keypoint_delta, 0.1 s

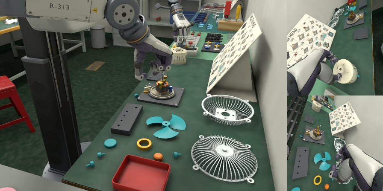R 19 267 586, 0 100 0, 75 0 66, 11, tips 18 28 107, 18 66 108, 6 43 74, -10 40 66, -21 39 60. L 185 346 1235, 0 100 0, -36 1 93, 40, tips 15 -19 124, 23 -74 126, 6 -75 125, -10 -40 66, -22 -39 60. Base. Camera 459, 0 48 88, 100 0 0

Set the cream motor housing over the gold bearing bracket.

R500501499t500499500i500500500m500500500r500500500l499500499 L500500499502500496498500505t500500500m500500500r500500500l500500500 B500500500
